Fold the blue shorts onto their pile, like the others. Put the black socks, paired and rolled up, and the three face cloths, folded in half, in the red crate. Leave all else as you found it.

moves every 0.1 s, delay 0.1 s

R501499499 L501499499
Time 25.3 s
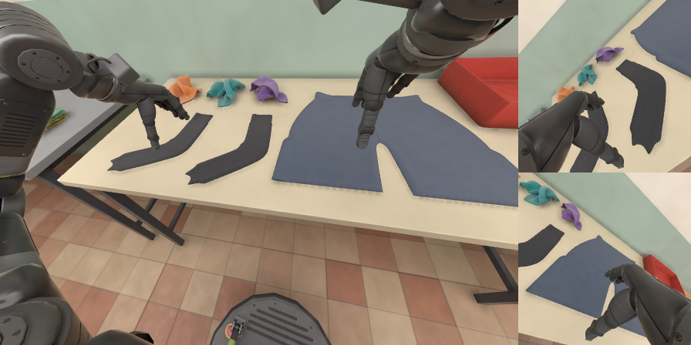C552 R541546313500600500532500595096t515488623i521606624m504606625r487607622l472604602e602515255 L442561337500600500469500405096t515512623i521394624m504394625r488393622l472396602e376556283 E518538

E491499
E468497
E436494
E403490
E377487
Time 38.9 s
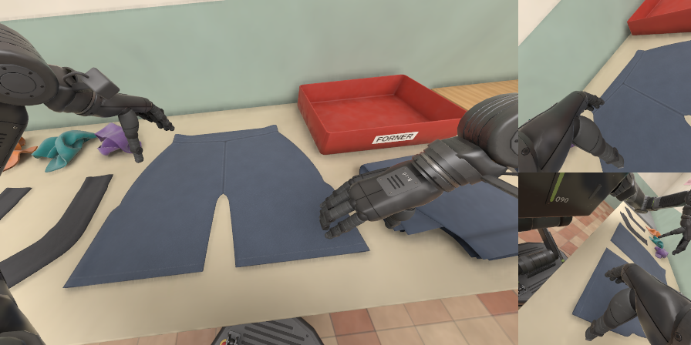C550 R542580282500600500400500492096t515488623i521606624m504606625r487607622l472604602e622562245 L434562333500600500475500403096t515512623i521394624m504394625r488393622l472396602e373558275 E514535

R501502499t500511501i500488501m500488500r500488500l500491505 L522507515501511501500t500489501i500512501m500512500r500512500l500509505
R500502499t500512500i500488500m500488500r500488500l501491504 L524508517501512501500t500488500i500512500m500512500r500512500l501509504
R500502499t500512500i500489500m500488500r500488500l501490504 L527509519501514501500t500488500i500511500m500512500r500512500l501510504
R500502498t500512500i500489500m500488500r500488500l501491502 L530510521502515501500t500488500i500511500m500512500r500512500l500509502
R501503498t500503500i500495500m500492500r500493500 L533511523502516500500t500497500i500505500m500507500r500507500
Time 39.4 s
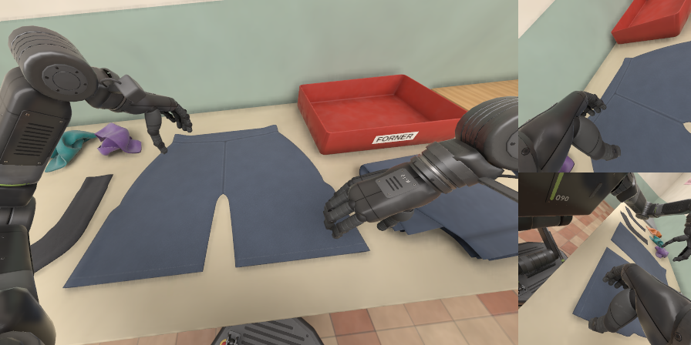C550 R542582282500600500400500492068t515505624i521588626m504589625r488589622l473591608e622563245 L446567342499600501454500411068t515495624i521412626m504411625r488411622l473409609e383564287 E514535

R501503499t500510500i500496500m500498500r500495500l500494500 L534511525502517501500t500490500i500504500m500502500r500505500l500506500
R500503499t500501500m500498500r500498500l499499500 L536512526502518501500t500499500m500502500r500502500l500501500
R500503499t500504500i500496500m500496500r500496500l499496500 L538513527502519501500t500496500i500504500m500504500r500503500l500504500
R500503499t500506500i500496500m500497500 L538514527502520501500t500494500i500504500m500503500
R500503499t501520497i500489499m500494499r500498500 L539513527502520501500t501480497i500511499m500506499r500502500
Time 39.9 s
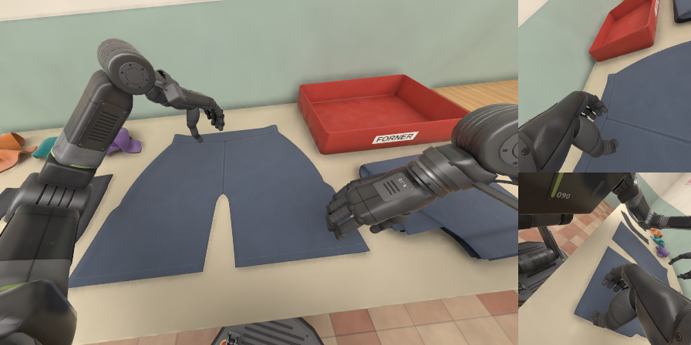C550 R542584282500600500400500492052t515513624i521580626m504581625r488580622l472582609e622564244 L467574357498600504426501433053t515487624i521420626m504419625r488419622l472418609e399569299 E514535

R500503499t500502500i500499500m500499500 L538513527502519501500t500498500i500501500m500501500
R501503499t500496500 L537513527502519501500t500504500m500501500
R501503499 L536512526502519501500
R500503499 L535511525502518500500
R500502499 L533511524502517500500
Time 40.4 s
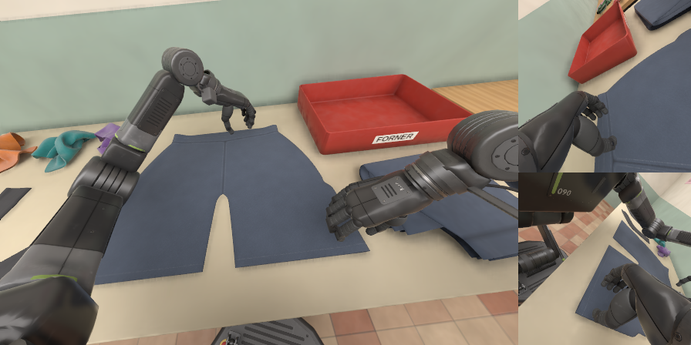C550 R542586282500600500400500492049t515515624i521579626m504579625r488580622l472582609e622565243 L486581371498600507407501462049t515485624i521421626m504421625r488420622l472418609e419569309 E514535

R500502499t500499500 L530510523502516501500
R500502499 L527509520502514501500
R499502499 L525508517502513500500
R499501499501500500500 L521507516502511500500
R499501499 L517505513502509501500
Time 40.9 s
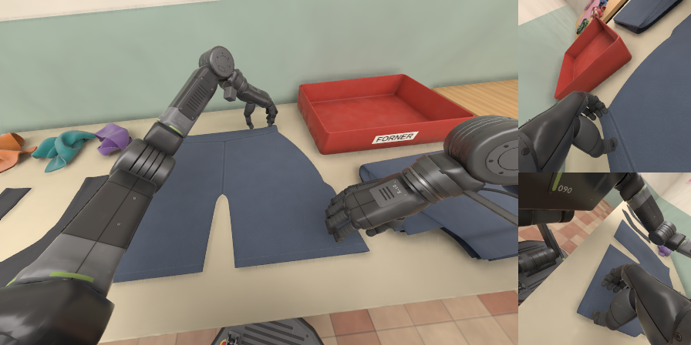C550 R542588282500600500400500492050t515515624i521579626m504579625r488580622l472582609e622565243 L500587382499600510401500487049t515485624i521421626m504421625r488420622l472418609e440562314 E514535

L510503507501505501500
L504500502501502500500
hold
hold
hold
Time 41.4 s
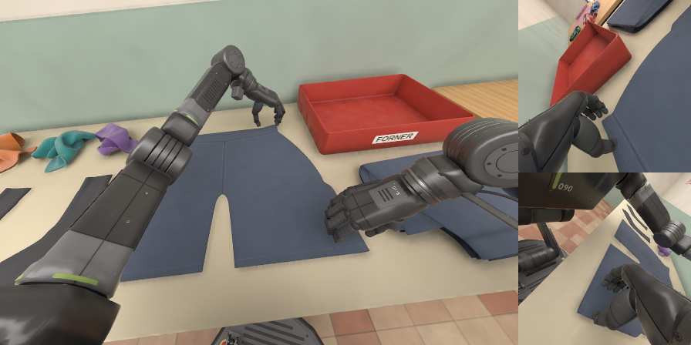C550 R542588282500600500400500492050t515515624i521579626m504579625r488580622l472582609e623566242 L503588384499599511400500492050t515485624i521421626m504421625r488420622l472418609e445559314 E514535

R500499499 L499499498
R500500499 L499500498
R499505499 L499506499
R498511499500499501500 L499512500
R498514499 L499515500499500500500
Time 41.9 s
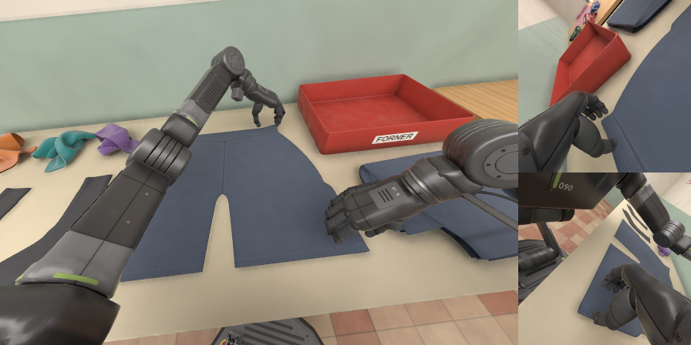C550 R542590282500600500400500491050t515515624i521579626m504579625r488580622l472582609e623567242 L503590384499599511400500492050t515485624i521421626m504421625r488420622l472418609e445561314 E514535

R498514499 L500514500
R498510499 L500510500
R499505499 L499505499
R499502499 L499502499
R499502500 L499502499
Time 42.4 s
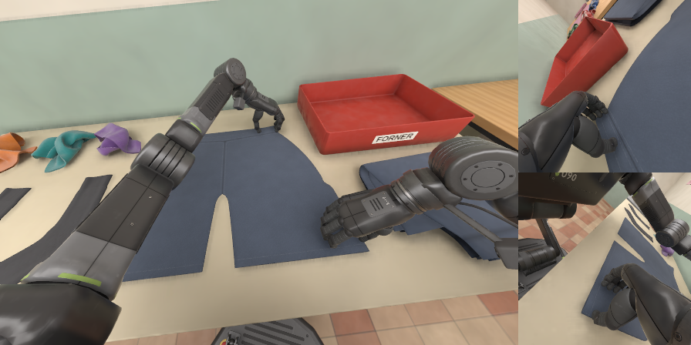C550 R541595282499600500400499491050t515515624i521579626m504579625r488580622l472582609e622569241 L503595385499599510400500492049t515485624i521421626m504421625r488420622l472418609e446563314 E514535

R499502500 L499503499t499501500
R500502500
R500502499 Li500499500
R500502500
hold
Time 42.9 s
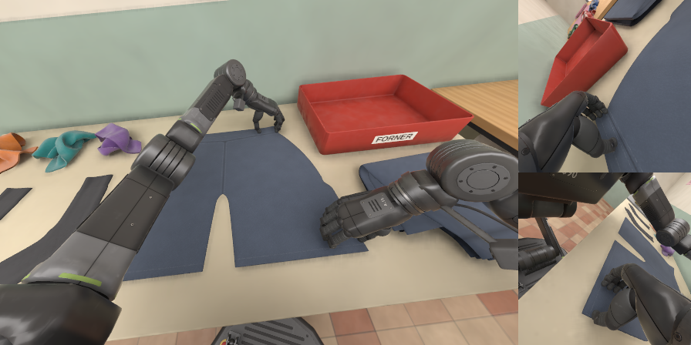C550 R541596282499600501400499491050t515515624i521579625m504579625r488580622l472582609e623570241 L503596385499599510400500492050t515485624i521421625m504421625r488420622l472418609e446563314 E514535

R500502500499500499500 L499503500t500502500
Ri500501500 Lt500502501
hold
L499503499
hold
Rt499499501
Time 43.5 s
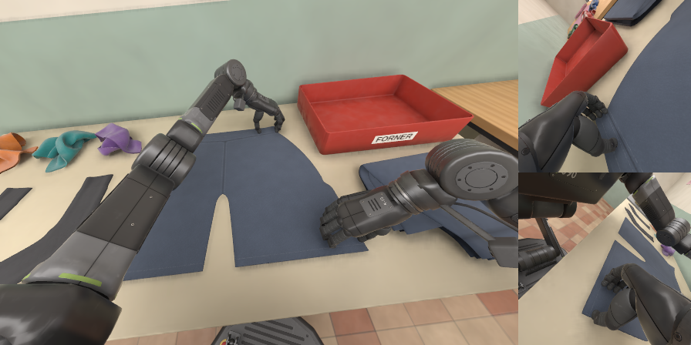C550 R541596282499600500400499491050t515515625i521579625m504580625r488580622l472582609e622570241 L504595385499599510400500492050t515486625i521421625m504421625r488420622l472418609e446563314 E514535

hold
Li501498500
R499502499t500505500i500495500m500495500r500495500l500494500 Lt500496499i500505500m500505500r500505500l500506500
R498501499 L497503499t500495499
R498501499i500495500r500495500 Lr500505500
R497501499t500505499i500495500m500495500r500495500l501494500 L496502499t500495500i500505500m500505500r500505500l500505500
R497502499t500505500i500495500r500495500l501494500 L496502499m500505500r500505500l500505500
